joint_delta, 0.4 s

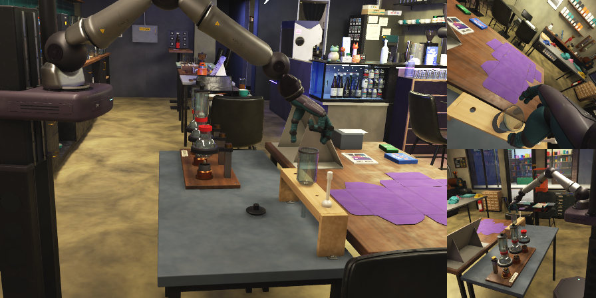R joints 10 61 17 63 -19 21 2, 769 18 255, -1 0 -100, 99 12 -1, 72, tips 15 3 124, 24 90 126, 6 90 125, -10 40 66, -22 39 60. Torso joints 825. Base. Camera 597 -1229 544, -6 96 -26, 100 7 3

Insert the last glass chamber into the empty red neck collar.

R503507501494499498496501t500500500i500500500m500500500r499500500l500500500 B500500500
